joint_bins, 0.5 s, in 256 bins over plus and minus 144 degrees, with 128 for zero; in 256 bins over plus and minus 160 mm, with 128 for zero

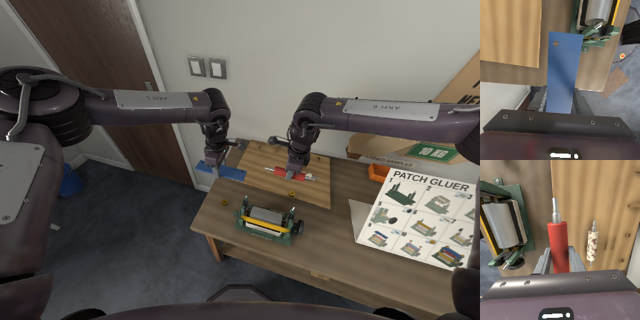R joints 110 37 -117 96 -73 9 -103, 530 -194 964, 9 -3 -100, 94 -31 9, 33. L joints 110 15 -119 82 -69 22 49, 542 75 967, 0 0 -100, -95 30 0, 49. Torso joints 739. Base. Camera 138 -2 1450, 69 0 -73, 0 -100 0

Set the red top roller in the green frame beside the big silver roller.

131 125 130 143 128 131 144 54 128 128 128 128 128 128 128 91 129 128 128 128
